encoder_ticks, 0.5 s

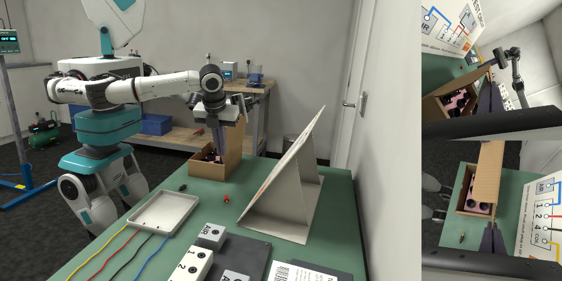R joints 94 24 -83 48 -74 90 -65, 621 -158 135, 0 36 -93, 100 0 0, 2. L joints 54 30 -41 63 -43 74 -7, 573 56 187, 0 -100 0, -26 0 97, 2. Torso joints 336. Base. Camera 913 -985 479, -35 87 -33, 93 37 0
3116,2323,1103,2590,1205,3072,1306,2,2659,2387,1584,2764,1557,2886,1972,2,336,0,0,2048

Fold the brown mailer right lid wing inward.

3116,2322,1102,2588,1206,3073,1304,0,2651,2351,1617,2707,1520,2921,1714,0,336,0,0,2048
